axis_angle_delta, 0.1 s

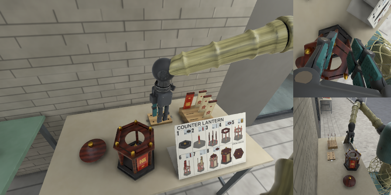R 535 -195 327, 0 0 -100, -98 -19 0, 34. Base. Head -15 37. Camera 134 -23 763, 77 -20 -61, -26 -97 0

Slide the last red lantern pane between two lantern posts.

position: 3.3 -4.3 -0.2; rotation: -0.36 -0.21 -0.91 1.5
base: 0.0 0.0 0.0
